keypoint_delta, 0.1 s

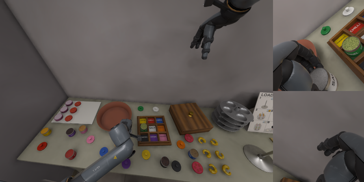R 259 147 412, 0 100 0, 14 0 99, 96, tips 17 -13 122, 29 106 123, 6 107 125, -18 107 121. L -52 612 292, -1 100 0, -7 0 -100, 40, tips 16 -18 124, 26 -74 125, 6 -75 125, -13 -42 57. Base. Camera 725, 0 67 74, 100 0 0

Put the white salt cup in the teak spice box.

R500500500 L550500519496500516508500485t502475494i499514497m500513496r500501500 B500500500
